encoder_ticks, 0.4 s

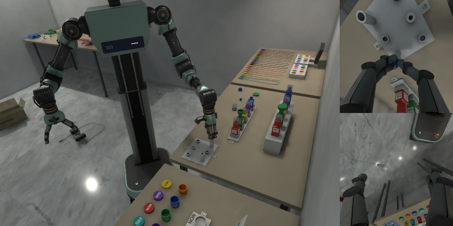R joints 0 38 110 39 -105 -90, 410 -387 222, 0 0 -100, -21 98 0, 126, tips 0 -75 146, 12 74 147, -12 74 147. L joints 12 16 76 14 -84 1, 502 360 86, 9 3 -100, -99 -8 -9, 2, tips 0 11 146, 12 -6 146, -12 -12 147. Torso joints 901. Base. Camera 1419 -7 897, -82 14 -55, 23 97 -9
2048,2476,3294,2493,852,1022,126,0,-75,146,12,74,147,-12,74,147,2188,2227,2913,2208,1098,2061,2,0,11,146,12,-6,146,-12,-12,147,901,0,0,2048

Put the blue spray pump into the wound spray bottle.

2048,2476,3295,2493,852,1023,126,0,-75,146,12,74,147,-12,74,147,2186,2235,2955,2215,1059,2070,0,0,5,143,12,-5,145,-12,-4,145,901,0,0,2048
